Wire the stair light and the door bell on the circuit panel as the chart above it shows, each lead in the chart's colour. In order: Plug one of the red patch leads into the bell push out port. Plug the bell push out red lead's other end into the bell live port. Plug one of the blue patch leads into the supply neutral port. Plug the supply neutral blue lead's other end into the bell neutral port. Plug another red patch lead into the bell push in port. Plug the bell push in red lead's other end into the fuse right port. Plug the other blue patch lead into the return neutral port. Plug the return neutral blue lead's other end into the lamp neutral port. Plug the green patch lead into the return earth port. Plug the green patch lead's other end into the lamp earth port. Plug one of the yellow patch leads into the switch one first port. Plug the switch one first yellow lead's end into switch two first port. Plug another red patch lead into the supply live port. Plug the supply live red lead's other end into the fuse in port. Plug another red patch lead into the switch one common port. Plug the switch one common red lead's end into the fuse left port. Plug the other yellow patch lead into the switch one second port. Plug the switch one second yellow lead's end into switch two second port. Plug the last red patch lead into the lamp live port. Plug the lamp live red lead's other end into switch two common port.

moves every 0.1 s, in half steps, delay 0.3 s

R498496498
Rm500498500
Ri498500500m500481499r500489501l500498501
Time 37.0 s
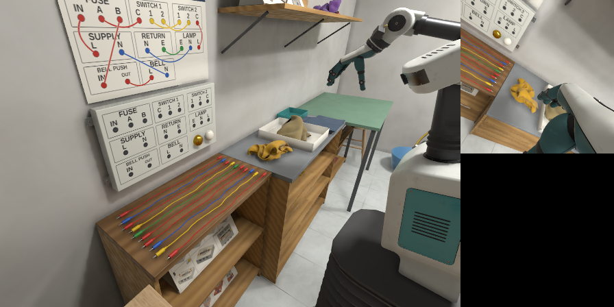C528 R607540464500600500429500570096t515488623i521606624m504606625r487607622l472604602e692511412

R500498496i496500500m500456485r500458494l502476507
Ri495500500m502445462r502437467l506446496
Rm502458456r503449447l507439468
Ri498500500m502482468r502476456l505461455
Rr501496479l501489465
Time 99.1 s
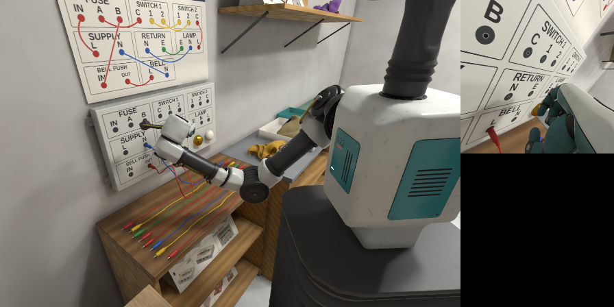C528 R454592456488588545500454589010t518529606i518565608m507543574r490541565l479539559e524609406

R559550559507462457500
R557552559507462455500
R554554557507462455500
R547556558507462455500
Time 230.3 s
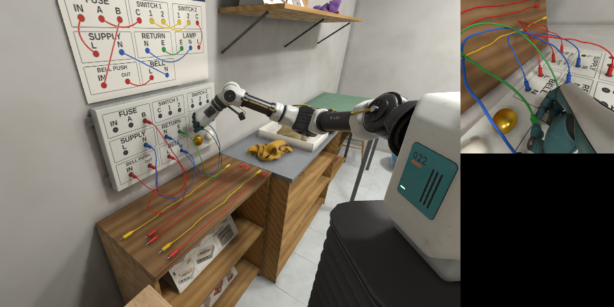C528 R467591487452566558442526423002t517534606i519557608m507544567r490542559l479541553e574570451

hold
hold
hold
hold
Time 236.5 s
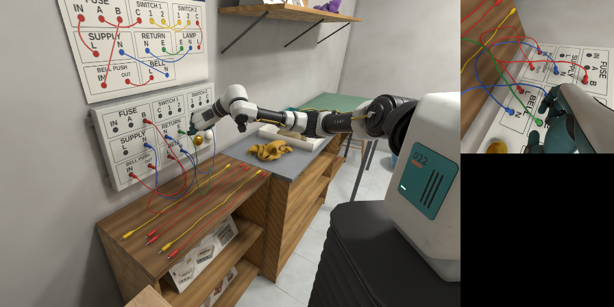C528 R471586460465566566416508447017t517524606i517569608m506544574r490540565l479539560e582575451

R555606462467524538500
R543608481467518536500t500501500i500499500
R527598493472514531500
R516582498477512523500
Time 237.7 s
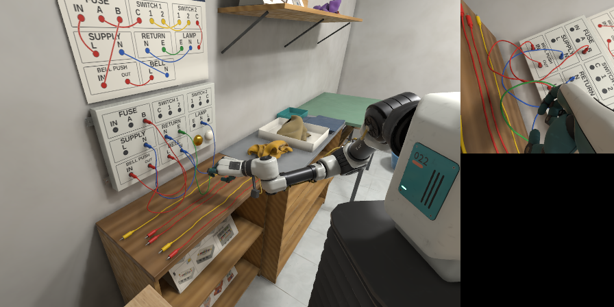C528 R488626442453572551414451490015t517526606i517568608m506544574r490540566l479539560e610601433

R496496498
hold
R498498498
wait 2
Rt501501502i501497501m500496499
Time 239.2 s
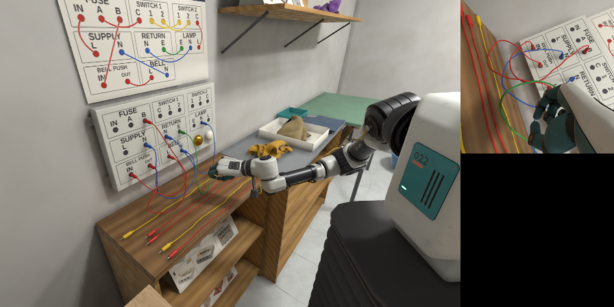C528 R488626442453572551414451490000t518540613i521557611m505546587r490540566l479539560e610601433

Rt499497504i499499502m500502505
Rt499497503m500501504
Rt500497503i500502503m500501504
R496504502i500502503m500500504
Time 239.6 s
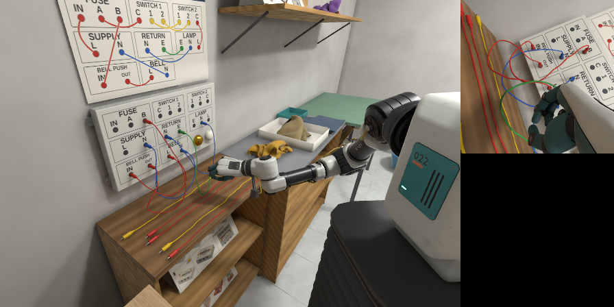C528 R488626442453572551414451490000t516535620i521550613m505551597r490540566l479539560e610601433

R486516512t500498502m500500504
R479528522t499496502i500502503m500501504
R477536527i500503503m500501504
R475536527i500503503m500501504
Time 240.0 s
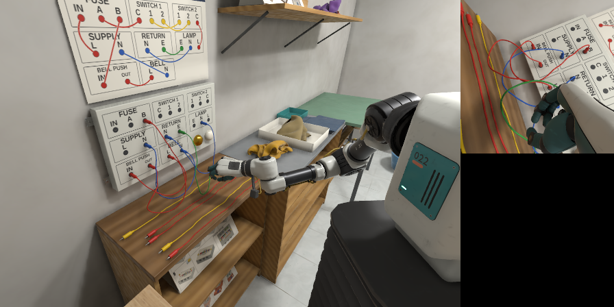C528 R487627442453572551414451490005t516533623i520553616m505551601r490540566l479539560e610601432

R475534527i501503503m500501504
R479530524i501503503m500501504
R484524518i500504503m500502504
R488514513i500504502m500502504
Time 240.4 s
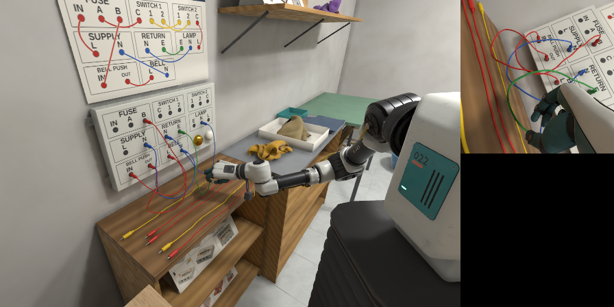C528 R482634448453572551413451490010t515529624i520556620m505553607r490540566l479539560e606605429

Ri500505502m499502504
Ri500504502m499502504
Ri500503502m500502504
Rm500502504
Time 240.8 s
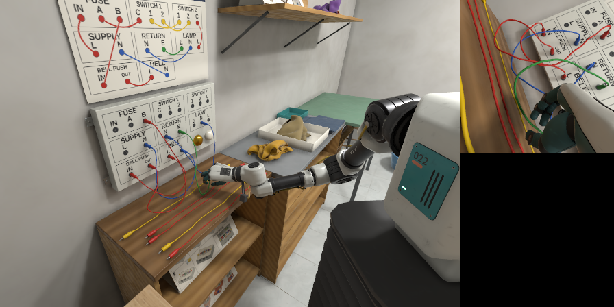C528 R479639452453572551413451490015t515529624i521562624m505555613r490540566l479539560e602607427

Rm500502504
R498500500m500503504
R496504502m500503504
R496502502m500503503
Rm500503503
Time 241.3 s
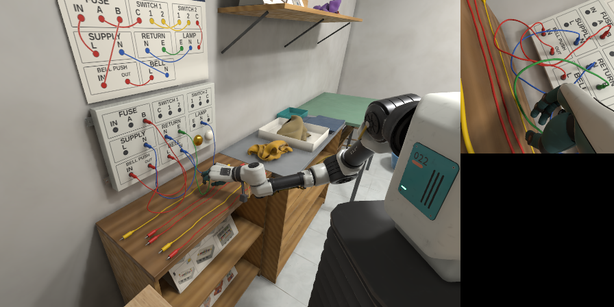C528 R479640452453572551414451490018t515529624i521565626m504559619r490540566l479539560e602607427

Rm500503503
Rm500503503
hold
Rt501518497i500490498m500487494
Rt502522495i500487496m500487494
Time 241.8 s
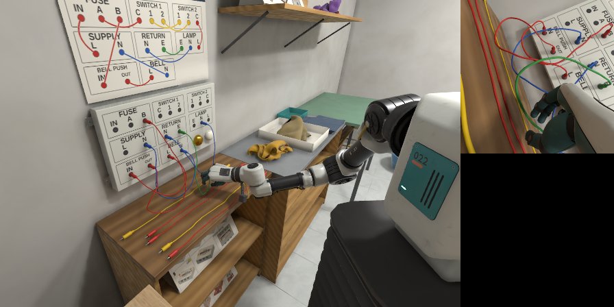C528 R479640453453572551414451490021t515529624i521565626m504564625r490540566l479539560e601607427

Rt503522494i500487495m500488494
Ri499487494m501489493
Rt502511496i499487494m501489492
Ri499488494m500489492
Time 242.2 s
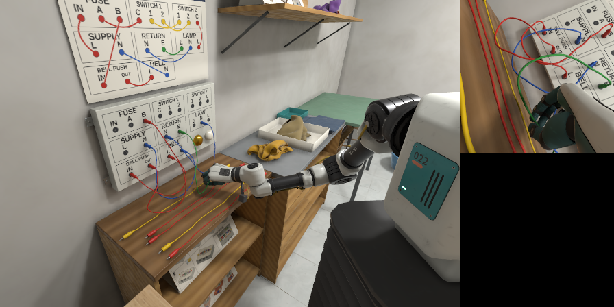C528 R479640453453572551414451490000t516544622i521555623m504554620r490540566l479539560e601607427

Rm499489492
Ri499490494
Ri499490494
Rm499493494
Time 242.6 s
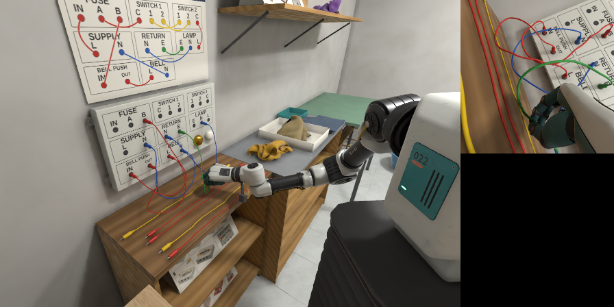C528 R479640453453572551414451490000t516543623i521551621m507549616r490540566l479539560e601607427

Ri498490494
Ri498490494
Ri499490494
hold
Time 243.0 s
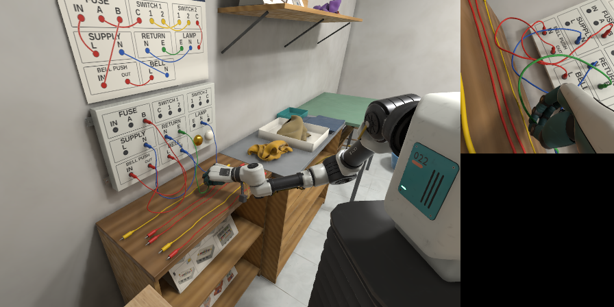C528 R479640453453572551414451490000t516542623i522550620m505546615r490540566l479539560e601607427

Ri500490494
R500490498
R500476502i498490494
R500460504i495492494
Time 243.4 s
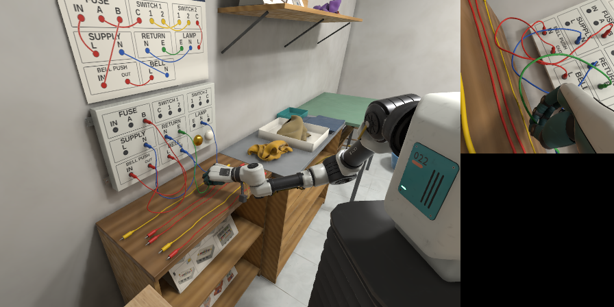C528 R479640453453572551414451490000t515542623i521549619m505545614r490540566l479539560e601607427

R497450506i497492494
R497448506
R500448504
R500448502
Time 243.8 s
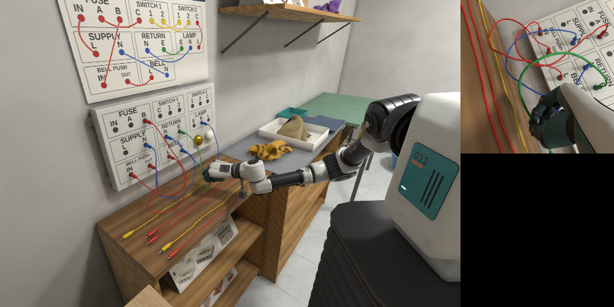C528 R479635453453572551414451489000t515542623i523546617m505545614r490540566l479539560e601605429

R498448498
R498446498
R500450498
R500458498
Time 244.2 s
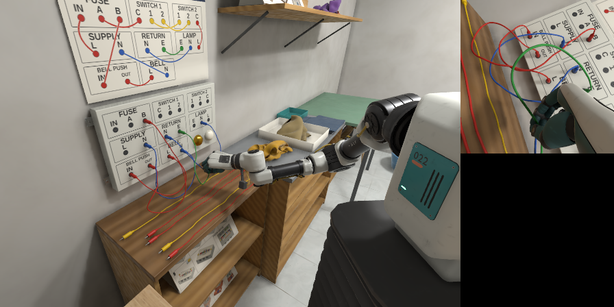C528 R478625455453572551414451490000t513542623i520547617m505544613r490540566l479539560e602600435

hold
hold
R500496498
hold
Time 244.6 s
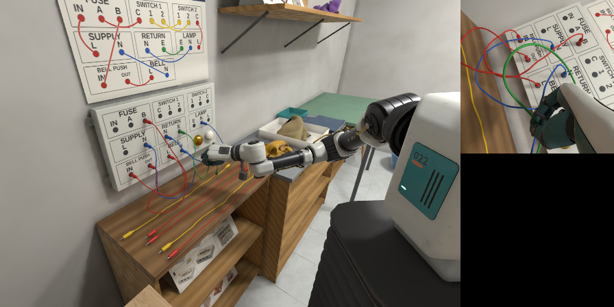C528 R478617455453572551414451490000t513542623i520547617m505544613r490540566l479539560e601592442

hold
hold
hold
R498496498502500498500
R498492498507498491500
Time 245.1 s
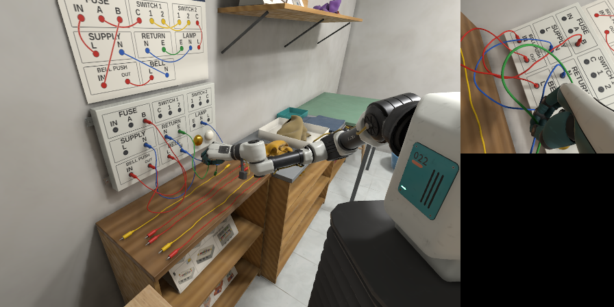C528 R478616455453572551414451490000t513542623i520547617m505544613r490540566l479539560e601592442

R500486498512494483500
R500482498517492478500
R500480498519492474500
R498480498519492474500
R498480498519492474500
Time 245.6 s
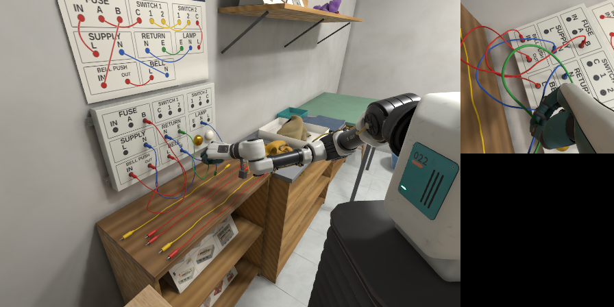C528 R478615455457572554410458485000t513542623i520547617m505544613r490540566l479539560e600590444

R500482498519492472500
R502482498521492472500
R502482498523494475500
R500482498525494475500
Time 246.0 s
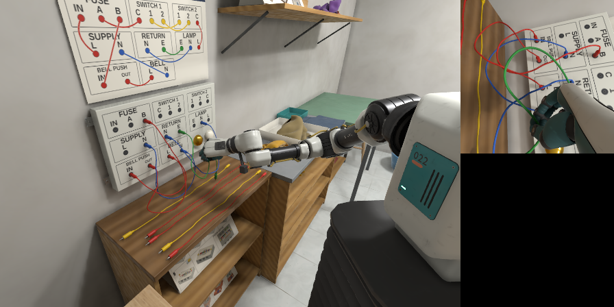C528 R479612455467571562406478475000t513542623i520547617m505544613r490540566l479539560e595591443

R500480496525494477500
R500480496525494477500
R502482496523496479500
R502484498518496480500
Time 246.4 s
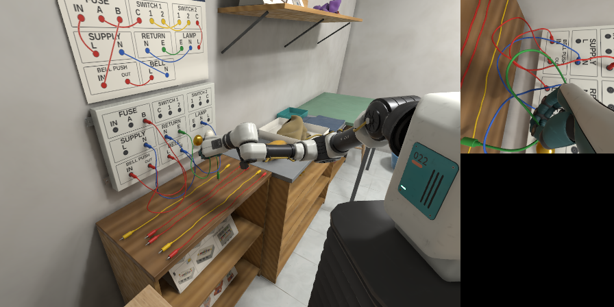C528 R479609456477566572405500469000t513542623i520547617m505544613r490540566l479539560e588596438

R502490498512498487500
hold
hold
hold
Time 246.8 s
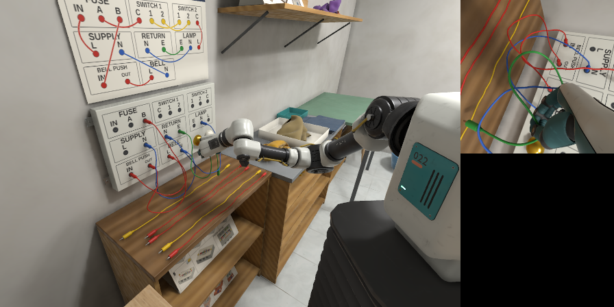C528 R479606456483558580407518467000t513542623i520547617m505544613r490540566l479539560e582601432

hold
hold
hold
R502494498
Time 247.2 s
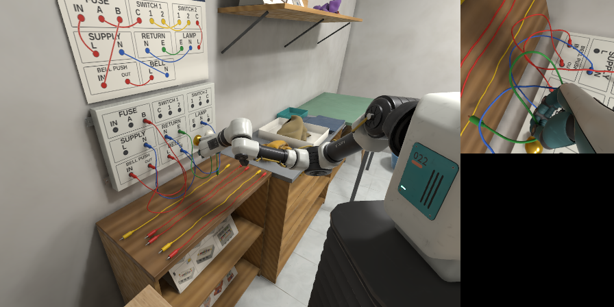C528 R480606456484557580408519467000t513542623i520547617m505544613r490540566l479539560e581601432

hold
hold
hold
hold
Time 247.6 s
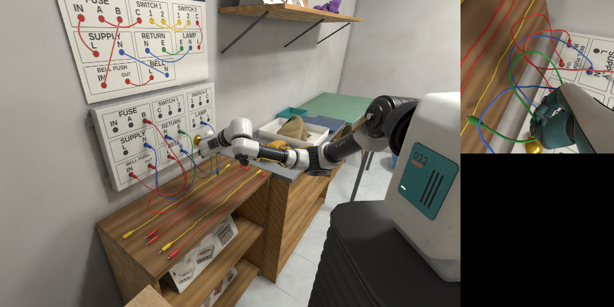C528 R480605456484557580408519467000t513542623i520547617m505544613r490540566l479539560e581601432

hold
hold
R493496509
R485494522
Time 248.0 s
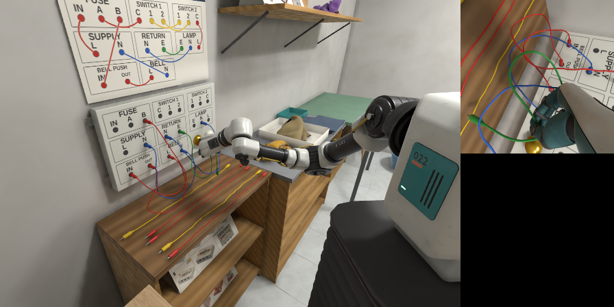C528 R480605456484557580408519467000t513542623i520547617m505544613r490540566l479539560e581601432

R480490530
R481488528
R483480524500502500500
R486470518
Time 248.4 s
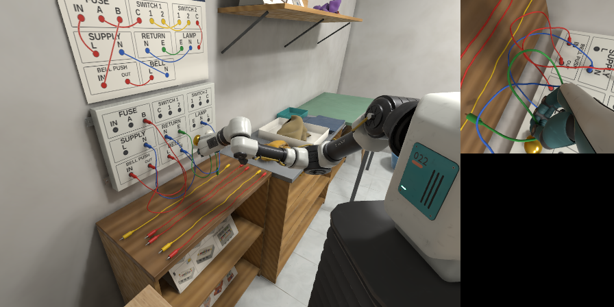C528 R478605459484558580407519467000t513542623i520547617m505544613r490540566l479539560e580599433

R489462509502504500500
R494460499502506500500
R497460494500506500500
R499458492500506500500
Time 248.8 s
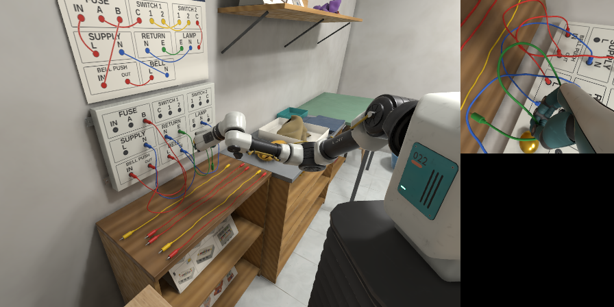C528 R475602464485558580407519468000t513542623i520547617m505544613r490540566l479539560e576598434

R499460488
R501464488500504500500
R501476490
R501488494502502500500
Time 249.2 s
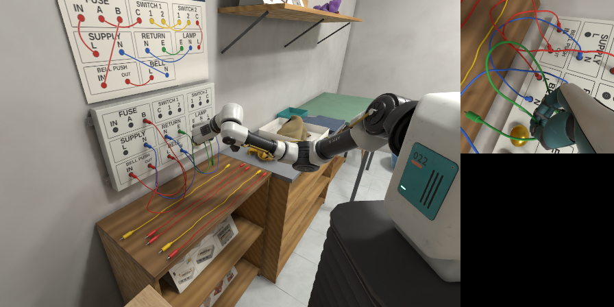C528 R474595464488557581406520472000t513542623i520547617m505544613r490540566l479539560e570597432

hold
R502496498
hold
hold
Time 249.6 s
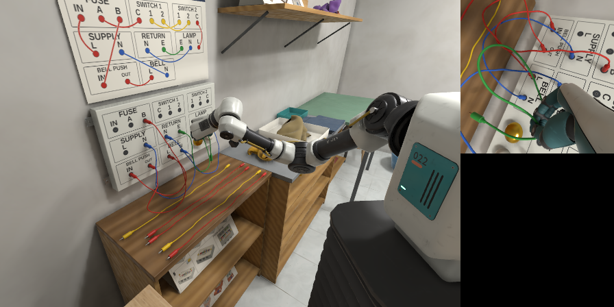C528 R473590462489557581406520474000t513542623i520547617m505544613r490540566l479539560e567597430

R502496498
hold
hold
hold
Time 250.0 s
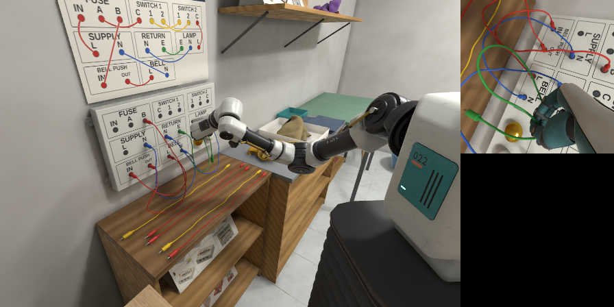C528 R473590462489557582406520474000t513542623i520547617m505544613r490540566l479539560e567597430

hold
hold
hold
hold
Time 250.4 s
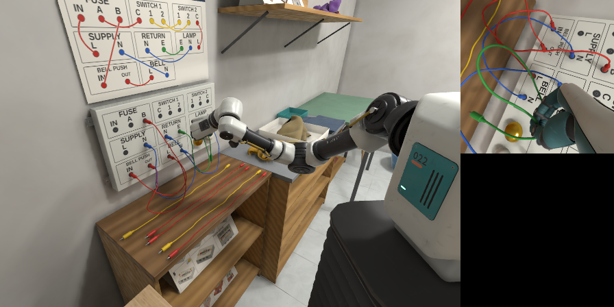C528 R473590462489557582406520474000t513542623i520547617m505544613r490540566l479539560e567597430

hold
hold
hold
hold
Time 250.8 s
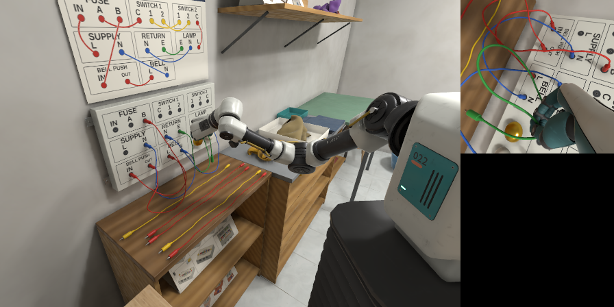C528 R473590462489557582406520474000t513542623i520547617m505544613r490540566l479539560e567597430

hold
hold
hold
hold
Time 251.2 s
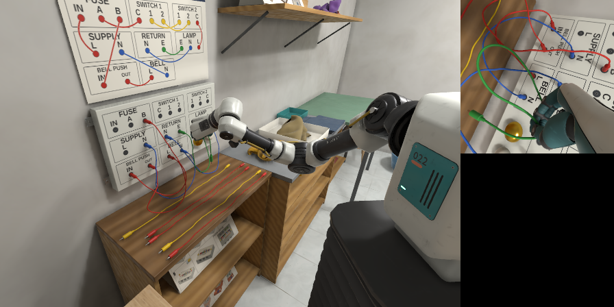C528 R473590462489557582406520474000t513542623i520547617m505544613r490540566l479539560e567597430

hold
hold
hold
hold
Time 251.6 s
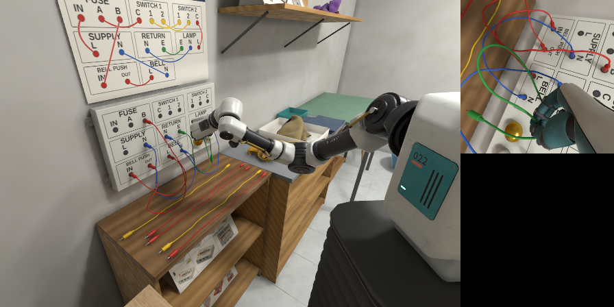C528 R473590462489557582406520474000t513542623i520547617m505544613r490540566l479539560e567597430

hold
hold
hold
hold
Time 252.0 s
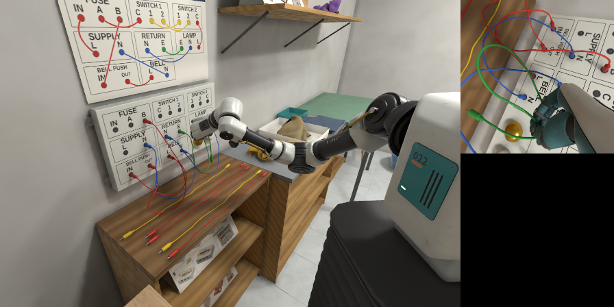C528 R473590462489557582406520474000t513542623i520547617m505544613r490540566l479539560e567597430

hold
hold
hold
hold
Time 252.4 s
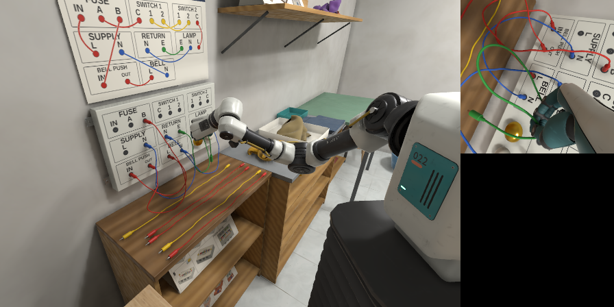C528 R473590462489557582406520474000t513542623i520547617m505544613r490540566l479539560e567597430

hold
hold
hold
hold
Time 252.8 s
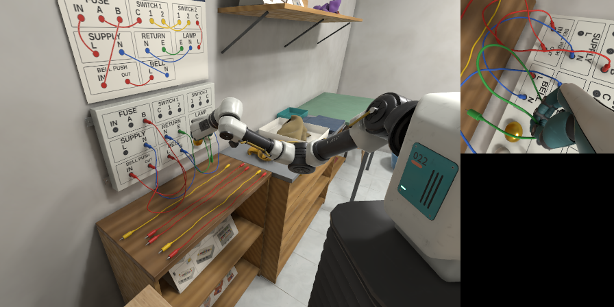C528 R473590462489557582406520474000t513542623i520547617m505544613r490540566l479539560e567597430

hold
hold
hold
hold
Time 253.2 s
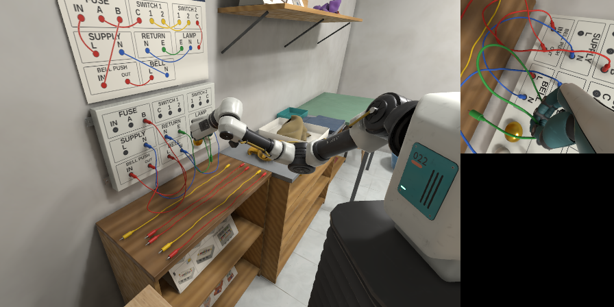C528 R473590462489557582406520474000t513542623i520547617m505544613r490540566l479539560e567597430

hold
R512492485500506502500
R523490473500514502500
R537488460500520500500
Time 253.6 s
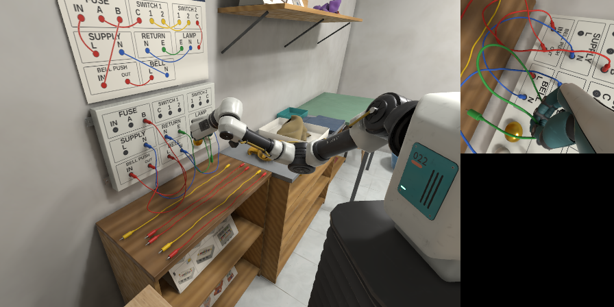C528 R473590462489557582406520474000t513542623i520547617m505544613r490540566l479539560e567597430

R545488457500524498500
R553492460500530500500
R558498467500532500500
R562506483500532498500
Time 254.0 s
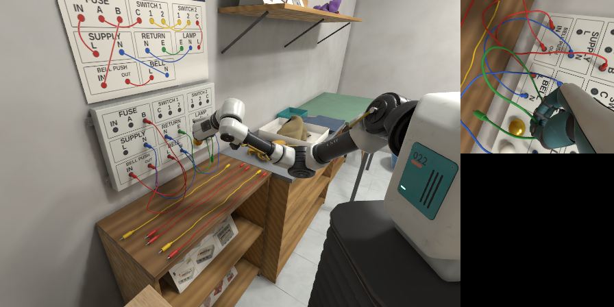C528 R479589457497557582403519483000t513542623i520547617m505544613r490540566l479539560e565602423

R564514502502530498500
R558520521502526500500
R552524536500524500500
R545526544500522500500
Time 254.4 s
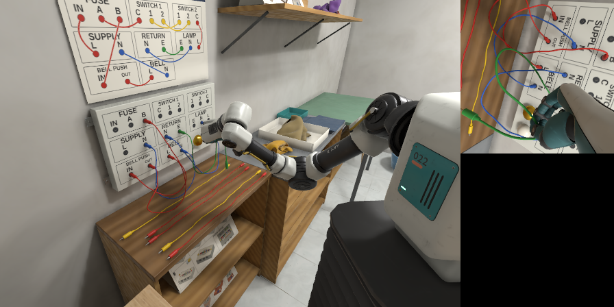C528 R491590452515557581402519504000t513542623i520547617m505544613r490540566l479539560e567607418

R541530545500520498500
R537534545500516498500
R533534546500512500500
R529534544500510500500
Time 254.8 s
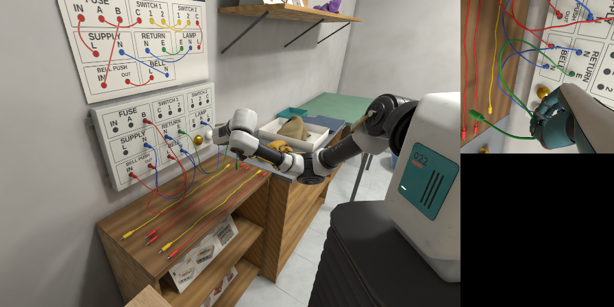C528 R500595458526557578404519518000t513542623i520547617m505544613r490540566l479539560e575604426

R524532539500510500500
R519526530500508500500
R512518522
R507508511500502500500
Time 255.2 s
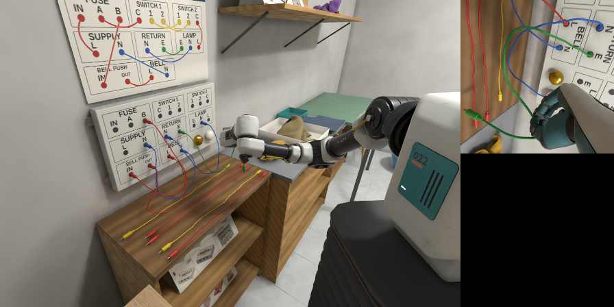C528 R508602468534557575406520527000t513542623i520547617m505544613r490540566l479539560e586596438

hold
hold
hold
hold
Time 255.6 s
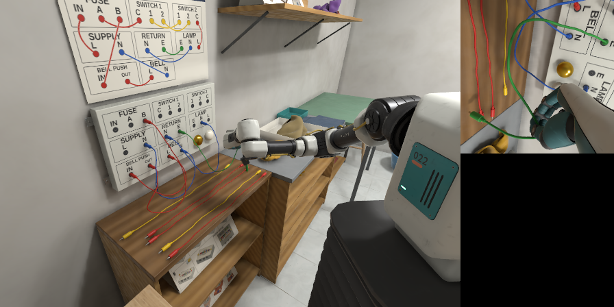C528 R511607473537557574407520531000t513542623i520547617m505544613r490540566l479539560e591590444

hold
hold
hold
hold
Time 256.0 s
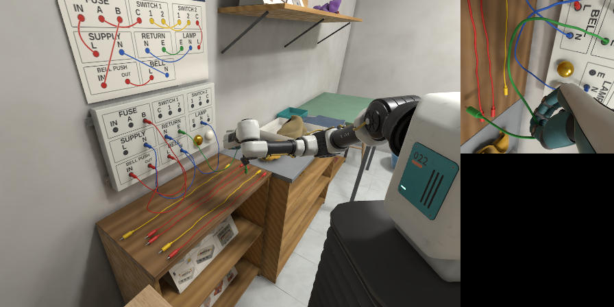C528 R511607473537557574407520531000t513542623i520547617m505544613r490540566l479539560e591590444

hold
hold
hold
hold
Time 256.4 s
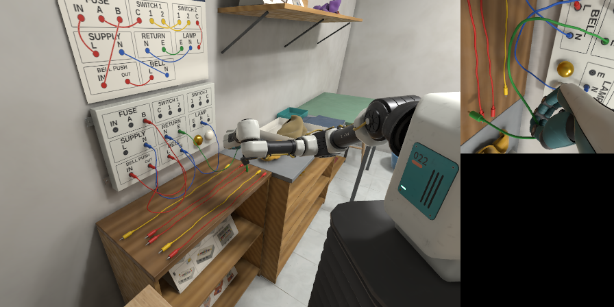C528 R511607473537557574407520531000t513542623i520547617m505544613r490540566l479539560e591590444

hold
hold
hold
hold
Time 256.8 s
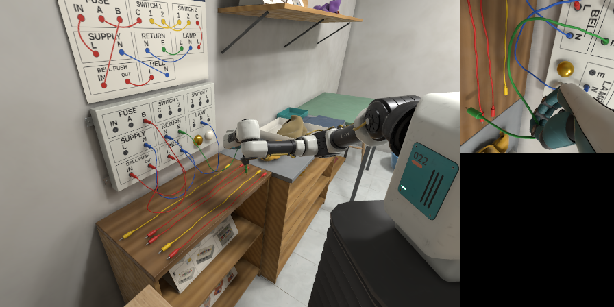C528 R511607473537557574407520531000t513542623i520547617m505544613r490540566l479539560e591590444

hold
hold
hold
R503508508
